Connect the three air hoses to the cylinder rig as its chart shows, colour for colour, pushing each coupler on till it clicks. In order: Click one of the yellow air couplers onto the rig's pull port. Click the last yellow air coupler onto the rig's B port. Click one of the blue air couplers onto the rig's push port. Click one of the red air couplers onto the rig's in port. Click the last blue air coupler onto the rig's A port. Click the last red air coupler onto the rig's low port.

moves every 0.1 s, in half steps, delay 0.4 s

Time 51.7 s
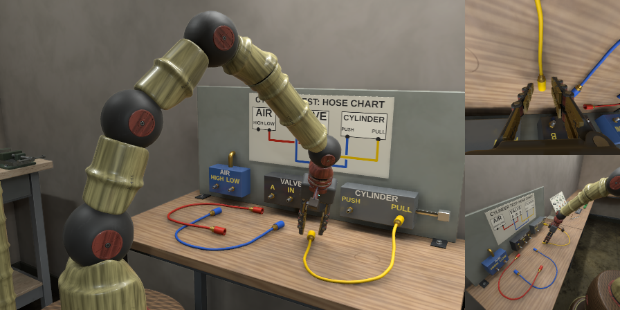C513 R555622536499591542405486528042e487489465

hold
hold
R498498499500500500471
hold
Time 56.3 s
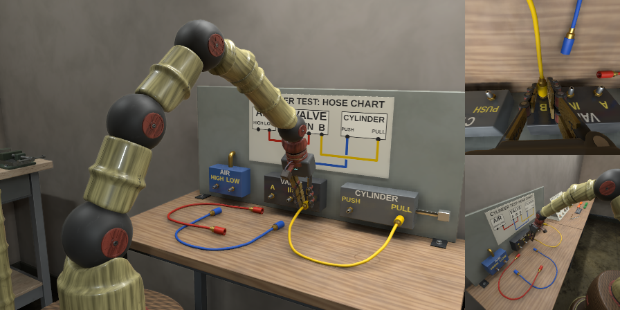C513 R557611568522592532417500556021e480491482

R510494519
R512494520
R511494521
hold
hold
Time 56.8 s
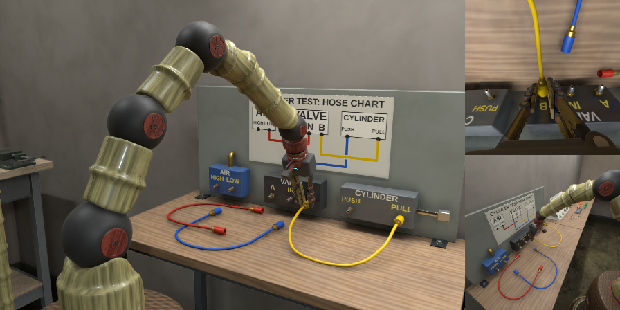C513 R557611568522592532417500556021e480492482

R505494510
R499494502
R495494496
R492494493
hold
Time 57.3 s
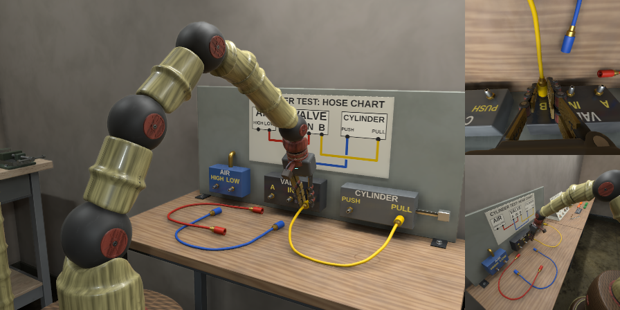C513 R557611568522592532417500556021e480491482

hold
R491494494500500500521
hold
hold
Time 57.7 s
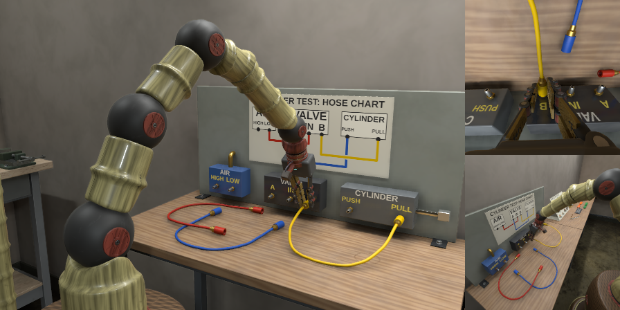C513 R557611568523591534417500556021e479490481

hold
R492494493
hold
hold
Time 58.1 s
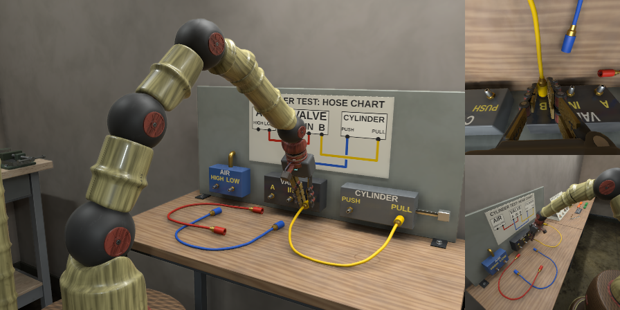C513 R557611568524591534417501556021e478490480

hold
R498494499
R489480489
R476468478
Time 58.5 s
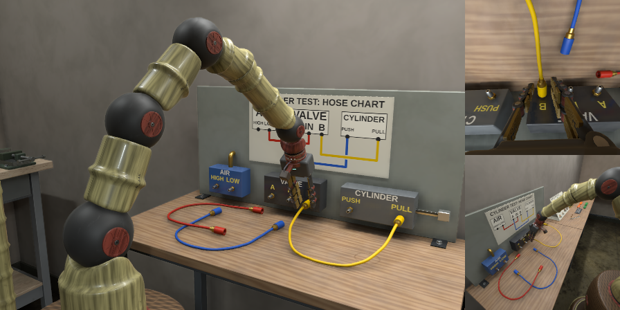C513 R556611567523591534417500556042e478490480

R454464465503504503500
R431472456504508506500
R416490456507512509500
R414512462508514512500
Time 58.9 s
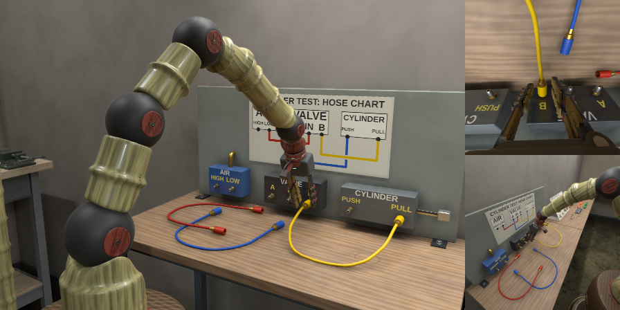C513 R553607565523591534417500556042e476487478

R423534472508514514500
R440544483506512511500
R464544494503508508500
R484532502
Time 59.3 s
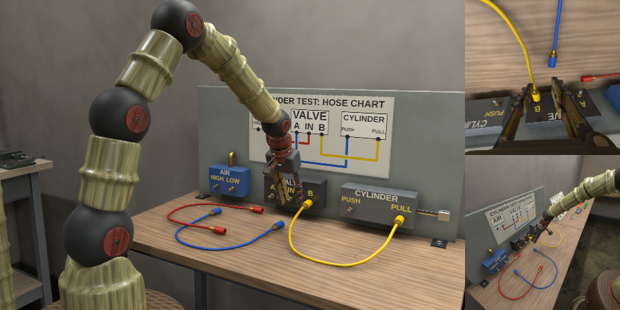C513 R539606557521591537422493562042e466480469

R494516504501500503500
hold
hold
R497496497
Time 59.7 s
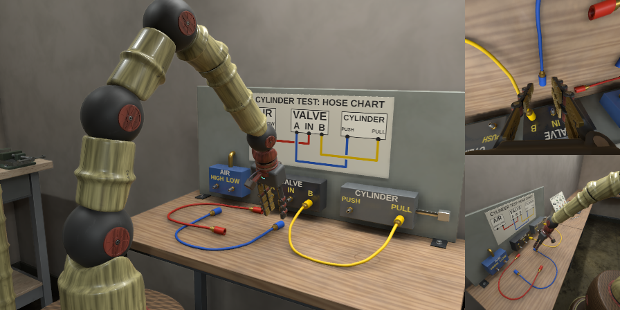C513 R530615555519591538427487567042e466481470

hold
hold
hold
R499498497
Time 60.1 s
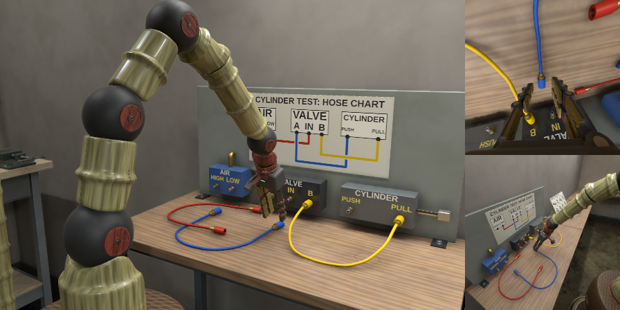C513 R530615555518590539427486567042e466482471

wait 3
R503512503
R507526509
R508538514
R509536516
R506528511
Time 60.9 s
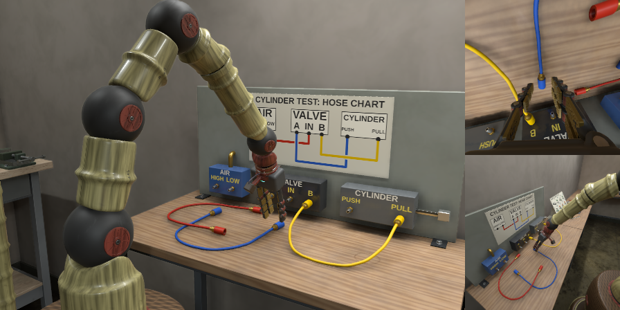C513 R530616555518590539427486567042e467482471

R503520508
hold
hold
R498504499500500500470
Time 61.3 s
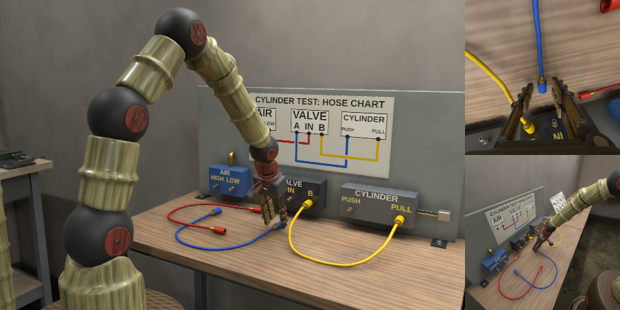C513 R532624559518591538427486567042e471487477

hold
hold
hold
hold
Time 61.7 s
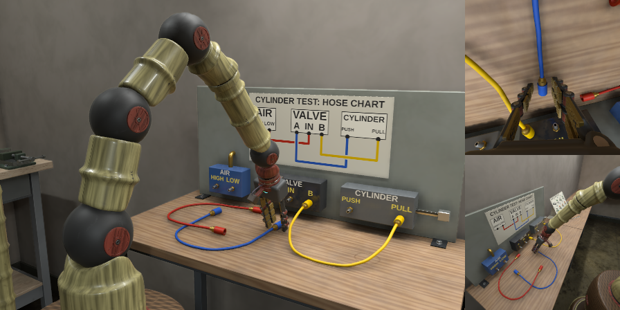C513 R533625559518590538427487567042e471487477

hold
hold
hold
hold
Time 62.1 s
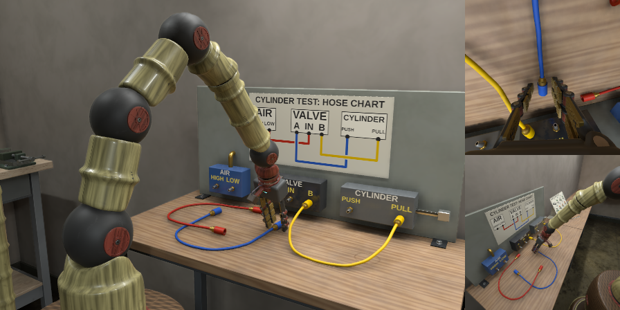C513 R533625559519591538427487567042e471487478

hold
hold
hold
hold
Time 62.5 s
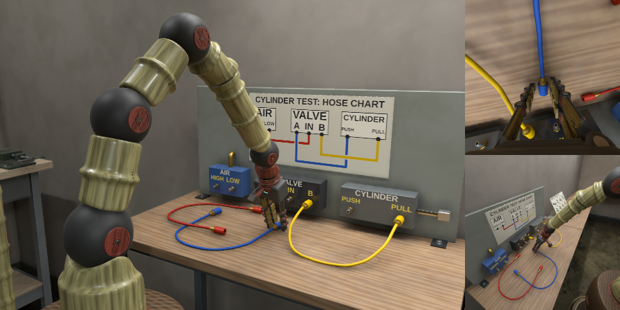C513 R533625560519591538427487567026e471487478

hold
R498498495
R498478489
R499450480
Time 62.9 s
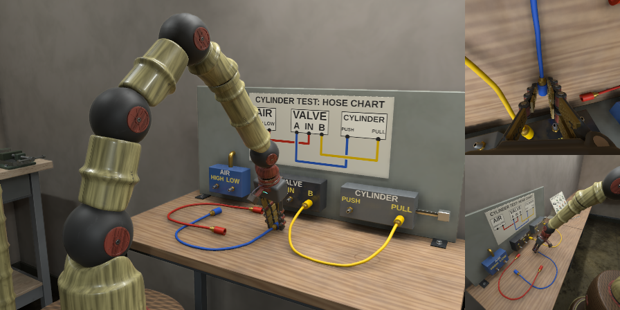C513 R533625560518590539427486567021e472487477

R512418470499496497500
R526406456497494497500
R551414447495494496500
R570432442493492495500
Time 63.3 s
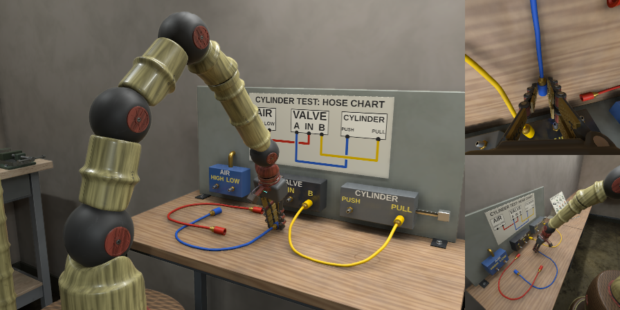C513 R533622558518590539427486567021e470485475

R589454443492490493500
R599472444492492493500
R603492450492492493500
R604506459495492491500
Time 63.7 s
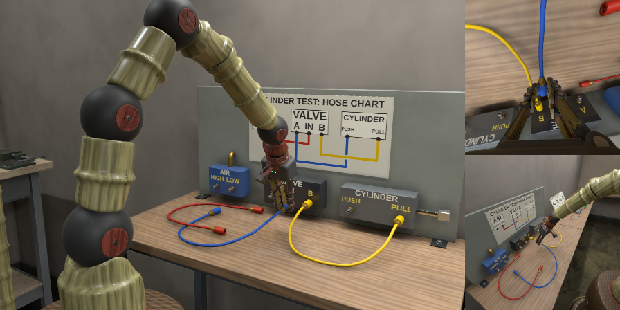C513 R542605548519591537423490563021e467479465

R596524473495492491500
R586534489497492492500
R561536504
R535528514
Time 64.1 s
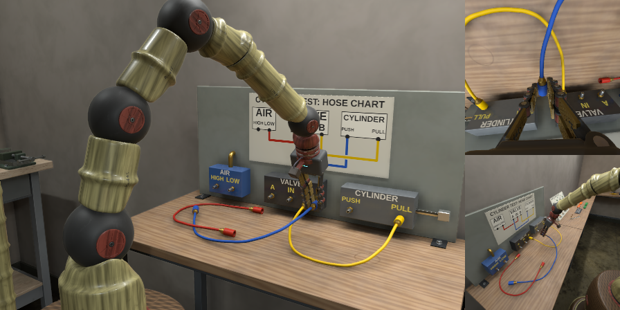C513 R566603538521592535418497557021e476482464

R513514511499500497500
hold
hold
hold
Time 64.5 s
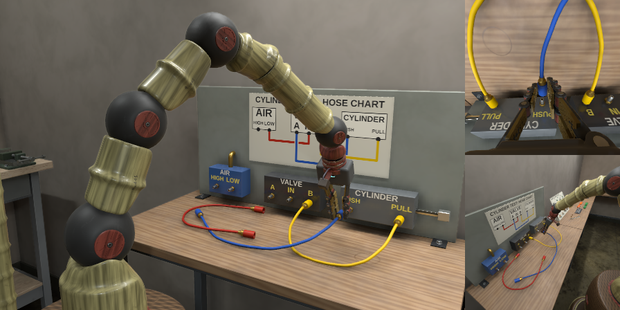C513 R578610539521592534417499555021e487490468

hold
R505496510
R510494519501502498500
R513496522
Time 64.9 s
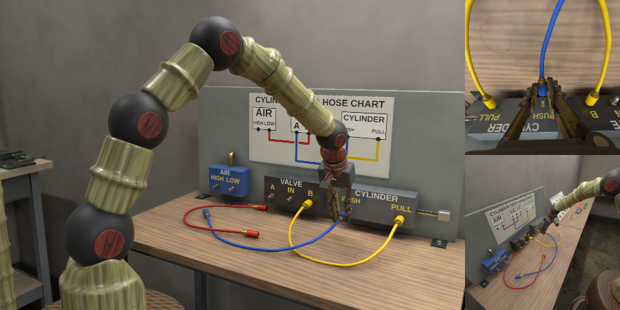C513 R578611539522592534417500555021e488490468

R513496522
R512496520
R509494516
R508496514
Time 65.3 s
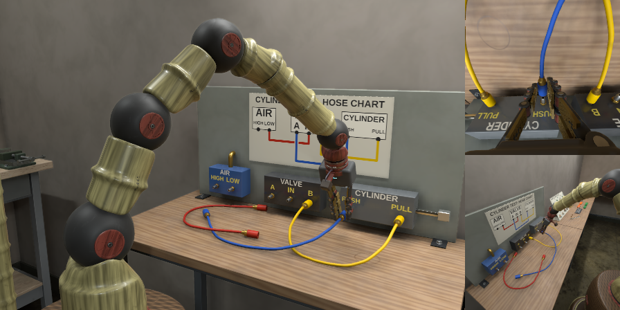C513 R580611543523591533417500556021e489492470

R509494516
R512494520
R513496522
R512496524
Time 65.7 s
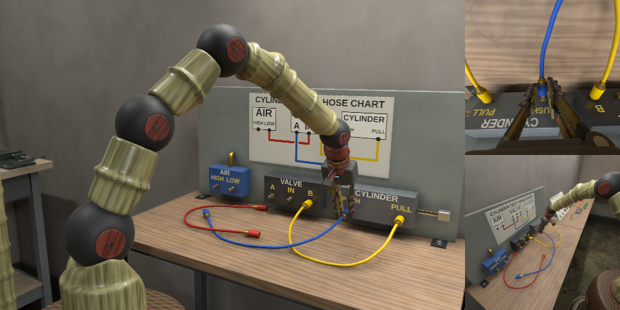C513 R583611547523591533417500556021e491494472

R512496524
R515496523503500497500
hold
hold
